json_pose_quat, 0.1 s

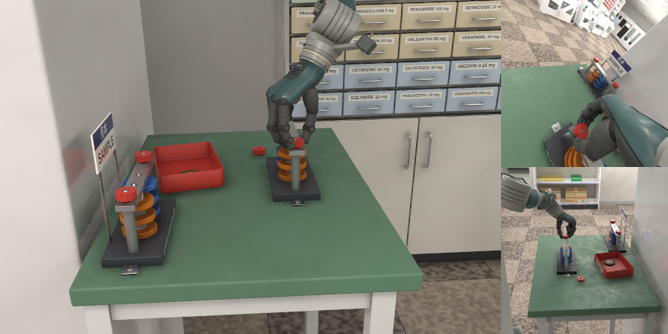R 481 59 116, -1 0 -100, 79 61 -1, 23, tips 15 23 124, 24 61 125, 7 62 127, -10 40 66, -22 39 59. Camera 452 920 406, 12 -92 -37, -99 -12 -3
{"arm": {"position": [0.481, 0.059, 0.116], "rotation": [0.006, -0.440, -0.898, 0.001], "gripper": 0.023, "thumb": [0.015, 0.023, 0.124], "index": [0.024, 0.061, 0.125], "middle": [0.007, 0.062, 0.127], "ring": [-0.010, 0.040, 0.066], "little": [-0.022, 0.039, 0.059]}}

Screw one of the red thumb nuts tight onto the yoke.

{"arm": {"position": [0.482, 0.058, 0.116], "rotation": [0.003, -0.582, -0.813, 0.004], "gripper": 0.006, "thumb": [0.017, 0.046, 0.117], "index": [0.022, 0.050, 0.121], "middle": [0.006, 0.049, 0.120], "ring": [-0.010, 0.040, 0.064], "little": [-0.021, 0.039, 0.057]}}
